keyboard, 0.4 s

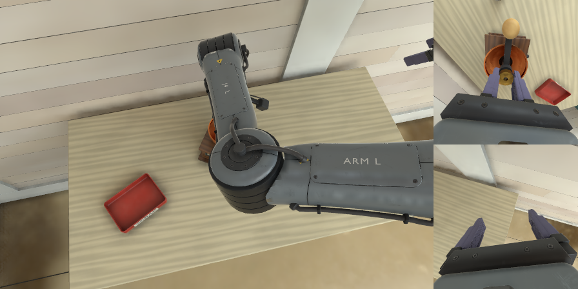R 620 689 611, -25 87 42, 79 -6 61, 94. L 29 744 403, 0 100 0, -45 0 -89, 29. Base. Camera 955, 0 92 40, 100 0 0

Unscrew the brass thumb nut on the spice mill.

L> z11
